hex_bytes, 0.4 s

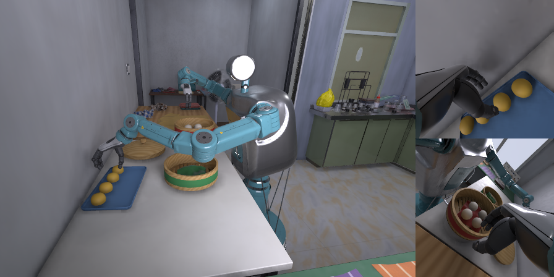R -118 271 1295, 0 100 0, 18 0 -98, 40, tips 15 19 124, 21 74 125, 4 74 125. L -390 415 741, -8 100 -1, 99 8 15, 57, tips 15 -11 124, 21 -83 125, 4 -84 125. Base. Camera 1274, 1 36 93, 100 -3 0

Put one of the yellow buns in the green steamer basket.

7FD7FF80580080080094E8008008008008008008008008007FD80E83E800800800666800800800800800800800800800800800800
